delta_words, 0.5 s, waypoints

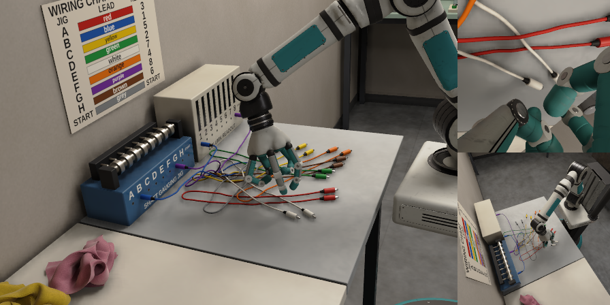R 81 606 1048, 25 91 -34, 53 -42 -74, 35, tips 0 28 100, 26 -8 108, 15 20 146, -14 19 146, -26 -9 108. Camera 666, -3 43 90, 100 8 0

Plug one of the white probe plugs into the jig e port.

R left 2 down 33 near 23 tipnear 4 ccw 11 tipright 3 close 1t500500500i500500500m500500500r499500500l500500501
